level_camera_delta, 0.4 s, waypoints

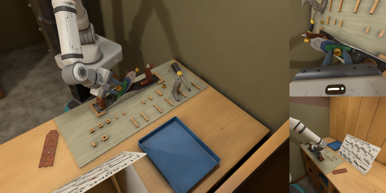R -117 615 588, 54 73 41, -33 63 -70, 33. Camera 1510, 1 75 66, 100 -1 0

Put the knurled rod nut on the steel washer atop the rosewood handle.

R489480491490488495500
